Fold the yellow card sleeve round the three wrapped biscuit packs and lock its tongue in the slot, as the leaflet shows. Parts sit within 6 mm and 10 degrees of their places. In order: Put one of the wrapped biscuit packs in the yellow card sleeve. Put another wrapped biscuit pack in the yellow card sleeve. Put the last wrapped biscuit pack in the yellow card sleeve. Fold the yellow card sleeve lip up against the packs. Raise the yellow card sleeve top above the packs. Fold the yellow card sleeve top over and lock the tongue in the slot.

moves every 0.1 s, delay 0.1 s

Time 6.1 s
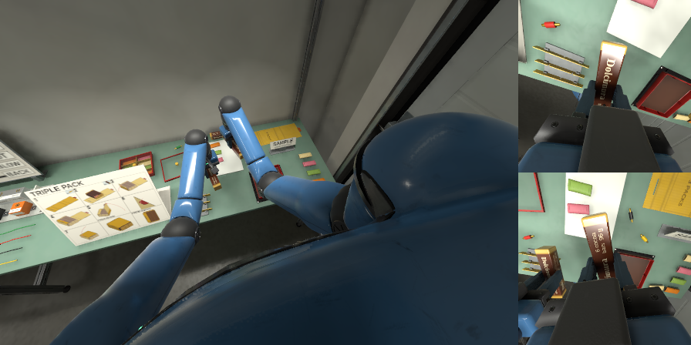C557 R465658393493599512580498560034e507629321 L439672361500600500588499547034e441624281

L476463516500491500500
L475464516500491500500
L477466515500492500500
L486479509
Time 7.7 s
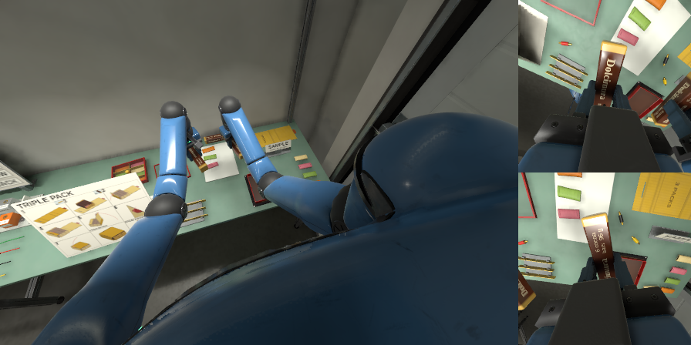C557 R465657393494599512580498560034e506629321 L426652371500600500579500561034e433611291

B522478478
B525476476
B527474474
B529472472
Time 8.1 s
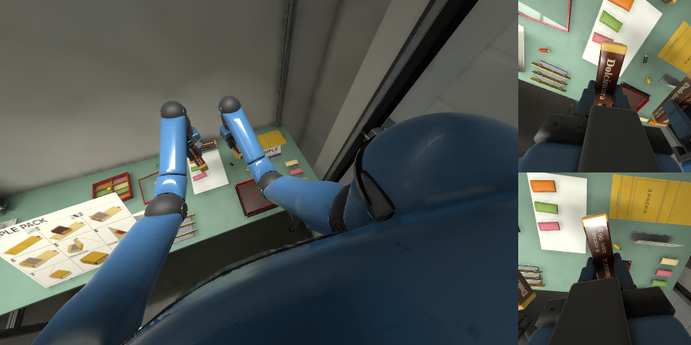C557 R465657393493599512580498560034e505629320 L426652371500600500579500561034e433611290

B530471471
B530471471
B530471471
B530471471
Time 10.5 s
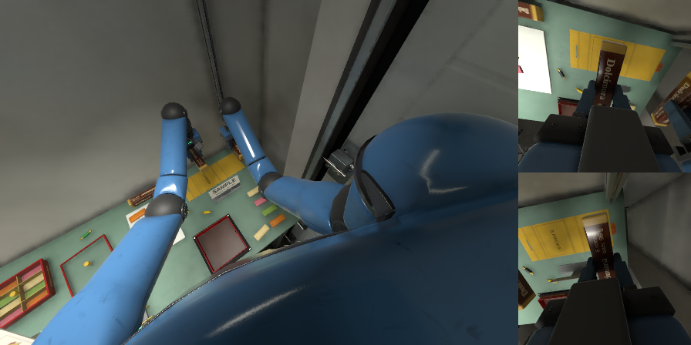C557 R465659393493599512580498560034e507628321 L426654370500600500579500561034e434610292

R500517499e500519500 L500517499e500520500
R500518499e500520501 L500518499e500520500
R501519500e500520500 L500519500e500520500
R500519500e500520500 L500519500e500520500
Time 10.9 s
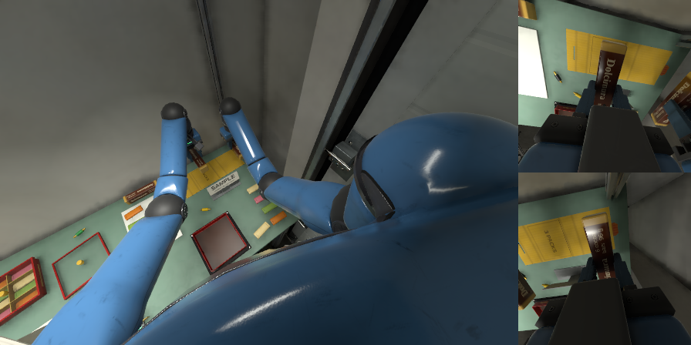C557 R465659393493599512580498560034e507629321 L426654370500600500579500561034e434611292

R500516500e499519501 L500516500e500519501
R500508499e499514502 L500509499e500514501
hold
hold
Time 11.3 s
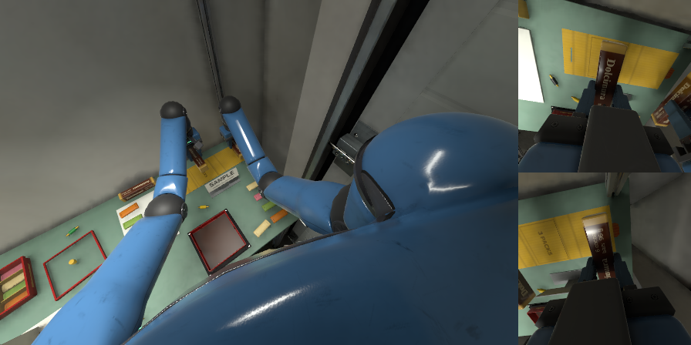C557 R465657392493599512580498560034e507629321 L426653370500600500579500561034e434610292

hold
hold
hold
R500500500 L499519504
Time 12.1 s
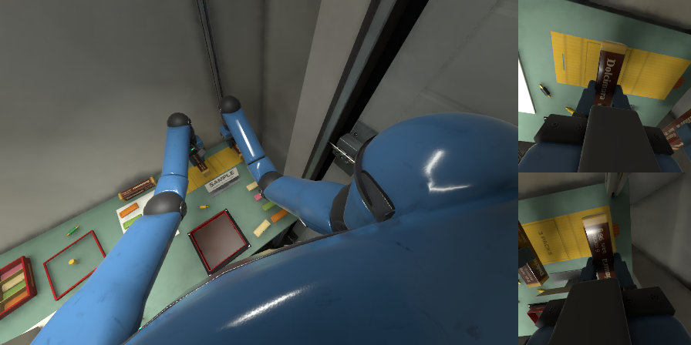C557 R465658393493599512580498560034e507629321 L425668373500600499579500561034e433609293

L499531500
L500523500
L500516500500500500510
L500508500500500500505
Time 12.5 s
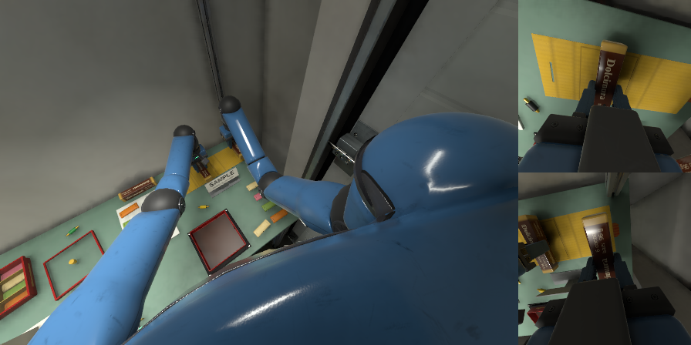C557 R465658393493599512580498560034e506629321 L424681373500600500580500560034e433607295

hold
hold
hold
hold
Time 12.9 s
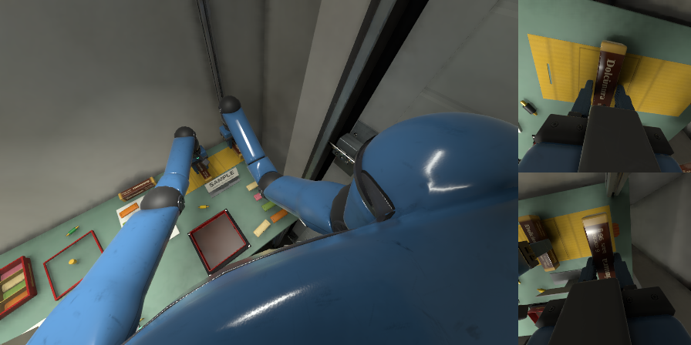C557 R465658393493599512580498560034e506629321 L424682373500600500580500560039e433606296

hold
L501500500
hold
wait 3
L500485500
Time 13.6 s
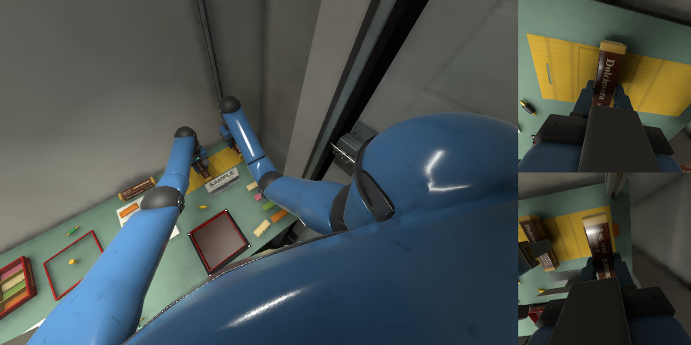C557 R465658393493599512580498560034e506629321 L424682373500600500580500560039e433605296

L498472499500499500500
L491472495500493500500
R497500498 L482478490500487500529
R480505492498500499500 L476487488500483500500
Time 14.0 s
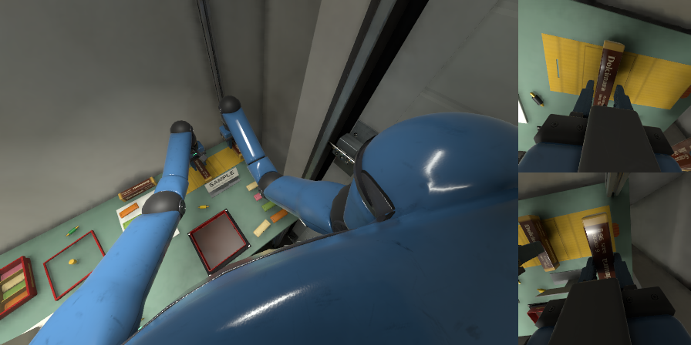C557 R465658393493599512580498560034e506629321 L423674373500600500577500563039e432609293

R462511485496500498500 L472495487500482500500
R453514482495500497500 L471499486499481500500
R453515482495500497500 L470499486499481500500
R457519484495500498500 L471498486500481500500
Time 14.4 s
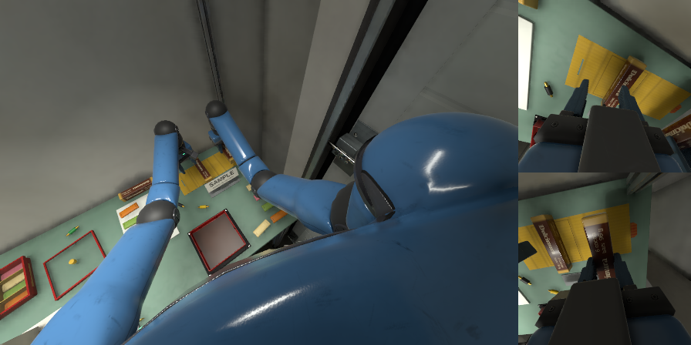C557 R454661388496600508580499560034e499625321 L413670368500600501561500579057e427614289

R463525485496500498500 L472498486500481500500
R477530490497500499500 L473498486500481500500
R491532496 L472498487500482501500
R498528499 L472499487500482501500
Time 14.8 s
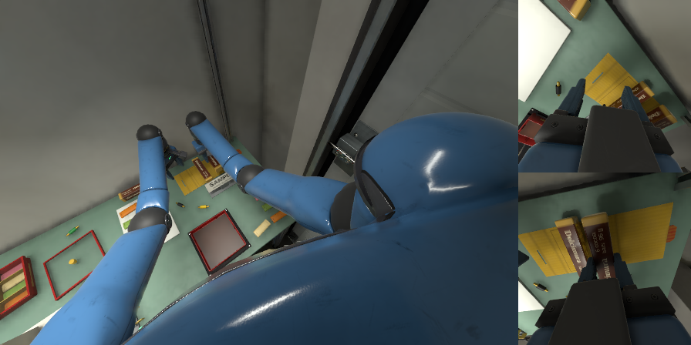C557 R436673382500600501580499560034e490618322 L399669361500600500532500595068e422617285

R500521500500500500510 L472498486500481500500
R501510500500500500505 L472498486500481500500
L472498486500481500500
R500500499 L472498486500481500500
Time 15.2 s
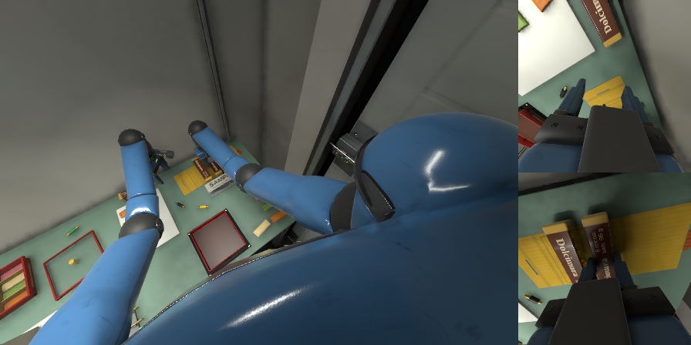C557 R435682381500600500580500560037e489618322 L386669355500600500503500600068e416619281

L472498487500482500500
L472498487500482500500
L471498487500481500500
L471498487500481500500
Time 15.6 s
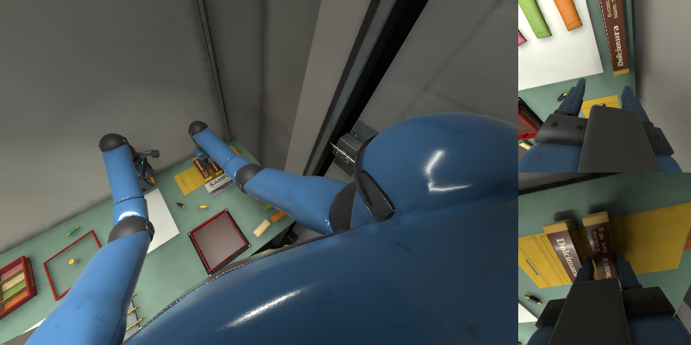C557 R435682381500600500580500560044e489618322 L374668350500600500475500597068e410619279

L472498487500481500500
L472498486500481500500
L474499487500483501500
L484499492500490501500
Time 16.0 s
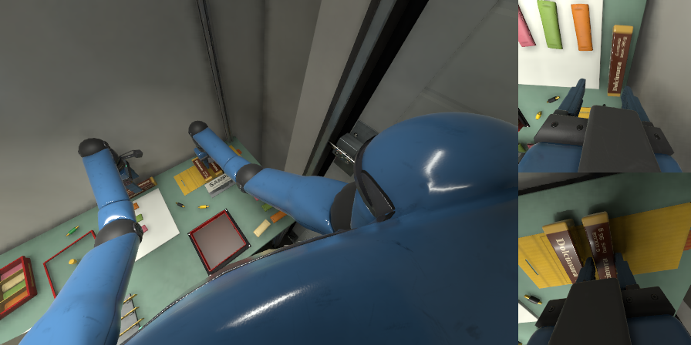C557 R435682381500600500580500560039e489618322 L361667344500600500448500585068e404617277

hold
hold
hold
hold
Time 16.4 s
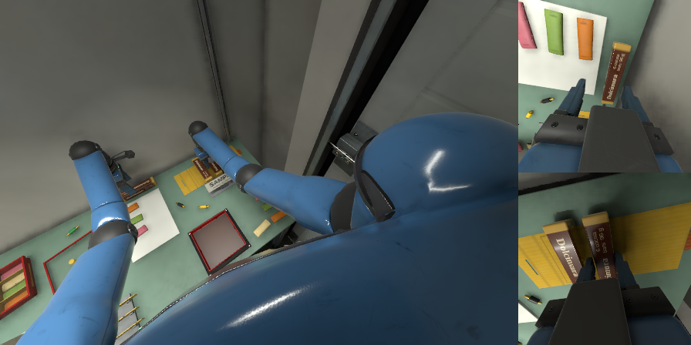C557 R435682381500600500580500560039e489618322 L357667342500600500440499580068e402617276

R500499500
hold
L501499500
hold
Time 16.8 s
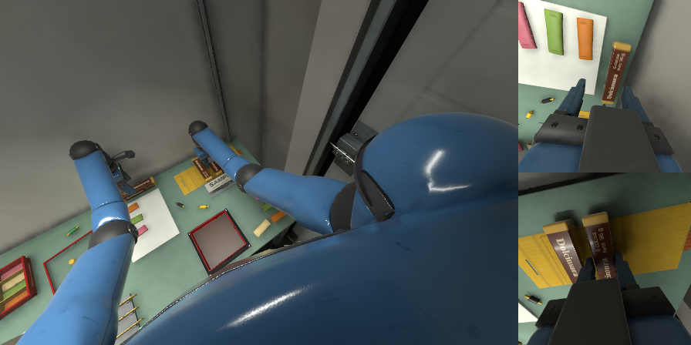C557 R435682381500600500580500560039e489618322 L357667342500600500441499580068e402617276

hold
L500500500
R500497500 L499502501500500500492
R500485500 L497512506
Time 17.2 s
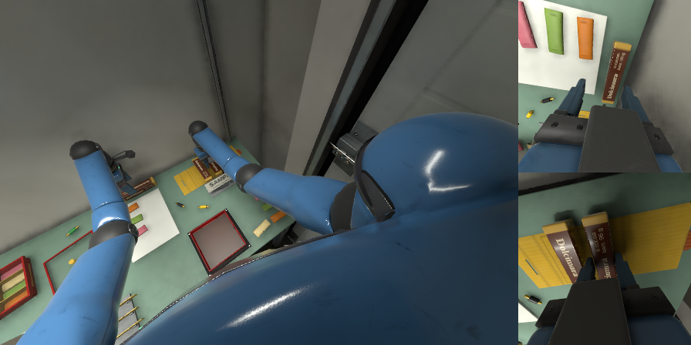C557 R435682381500600500580500560039e489618322 L357667342499600500441499580068e402617276

R500474500500498500500 L495522511
R501476500500493500500 L496526509
R502484501500488500508 L498524504500500500500
R503491502500484500500 L499520501
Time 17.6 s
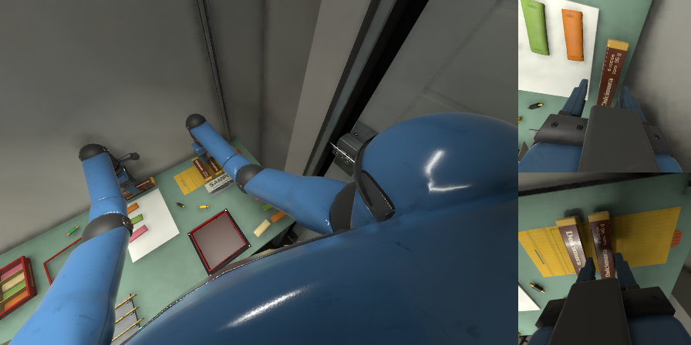C557 R435673381500600500575500566039e489618322 L355677345500600500440500580060e400612279

R503495502500482500500 L500515500500500500487
R504497502500482500500 L500509500
R504498503500482500500 L500503500501500500475
R505500503500481499500 L500500500
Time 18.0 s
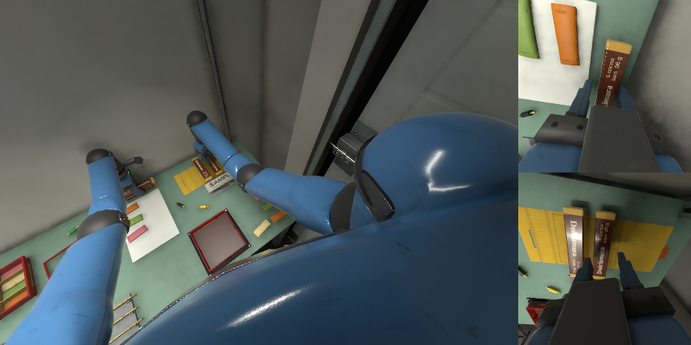C557 R437671382499600500558500582047e490618323 L355682345500600499440501580047e399609281

R505500503500482499500 L500499499
R504500503500482500500 L501491499
R504500503500482500500 L502479498
R505501503500482500500 L506466492
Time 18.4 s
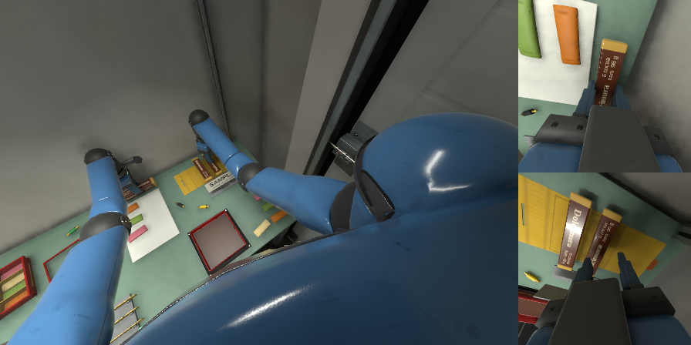C557 R439671384500600500529500596047e491618323 L355680345500600500440500580034e400611280

R505501503500483500500 L510460487
R503500501500490500500 L508472489
R501499500500497500500
hold
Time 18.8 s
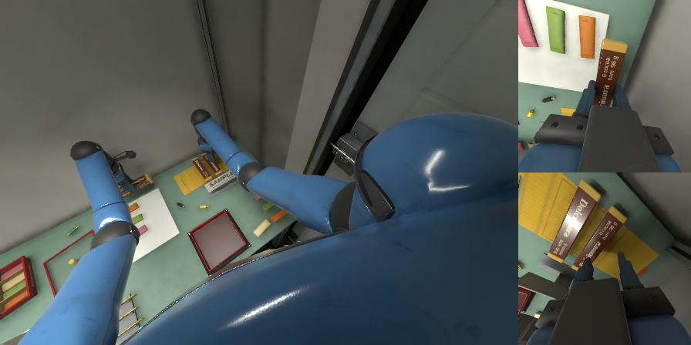C557 R440672385500600500510500599047e491618324 L358667341500600501440499580034e403618276

R499501500500500500500 L500500501
R500501500500499500500 L502499501500501500500
R502501501500493500500 L511499502500508500500
R504501502500486500500 L520499503500515500500
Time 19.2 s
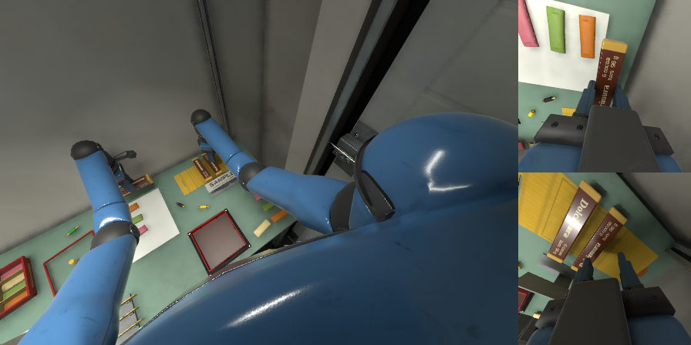C557 R440672385500600500508500600047e492618324 L359667342500600500442500582034e403617275

R505502502500483500500 L524499504500518501500
R505504502500483500500 L524499505500518500500
R503505502500483500500 L524500505500519500500
R502505502500483500500 L524499505500519500500
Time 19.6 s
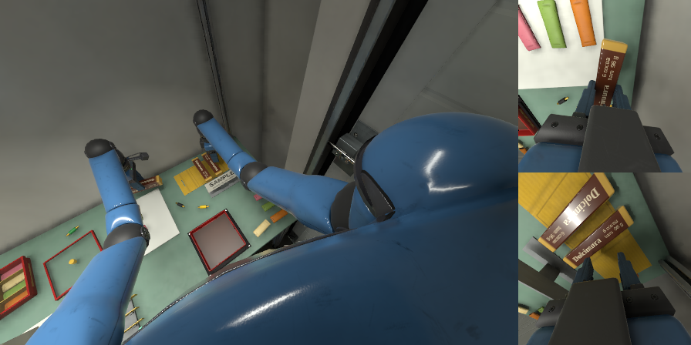C557 R442674386500600500483500598047e492619324 L369667344500600500466500594034e408621275

R501505502500483500500 L524499505499518500500
R501505501500483500500 L524499505499518500500
R502505500500483501500 L524499505500519500500
R502506500501483501500 L523499506500519499500
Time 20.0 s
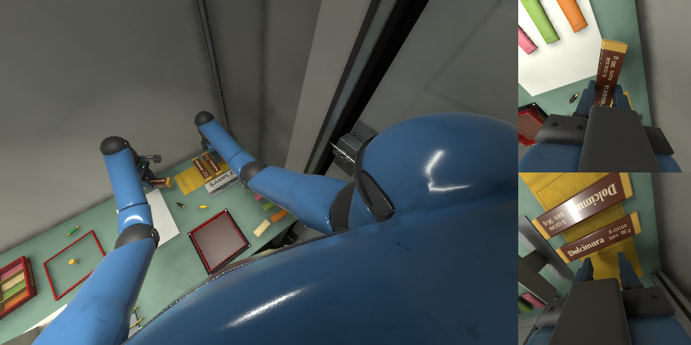C557 R442676387500600500457500590047e492618325 L380667346499600500494500600034e414623276

R501509500501485500500 L523500508500518499500
R500512500500488500500 L523500509500518500500
R500515501500493500500 L522499510500519500500
R500517500 L521499512500519500500
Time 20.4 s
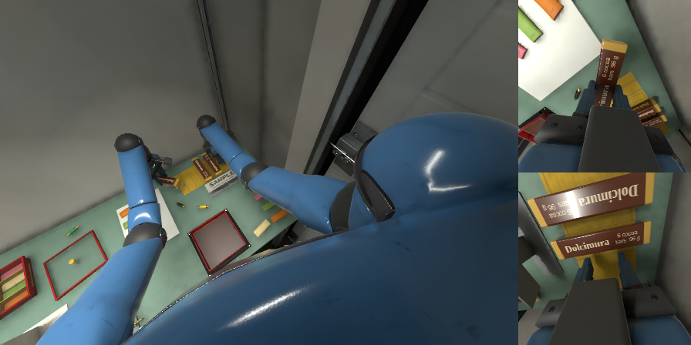C557 R443681387500600500440500580047e493619325 L390667350500600500523500597034e418624277

R500511500 L521499513500518500500
L521499513500518500500
L520499513501519500500
L520499513500519500500
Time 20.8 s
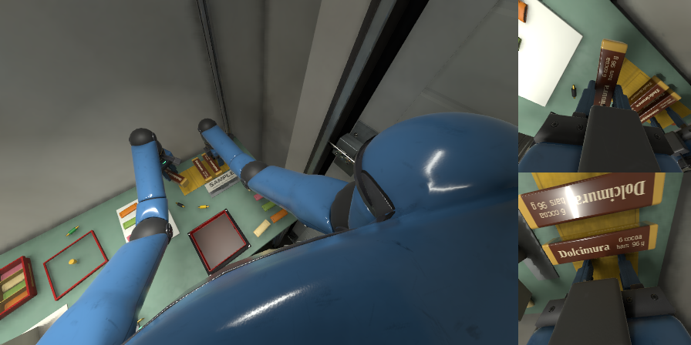C557 R443685387500600500439500579047e493618325 L399667355500600500550501587034e422622280

L520499513500518500500
R500500499 L520500513500518500500
L521505513500517499500
L520511513500515500500
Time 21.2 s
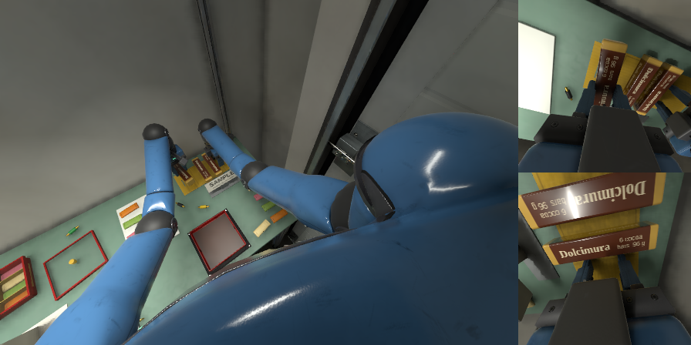C557 R443685387500600500439500579047e493618325 L408668361500600500572501570034e426620284

L515522510501510500500
L510530506
L504528502
L501521500500499500510
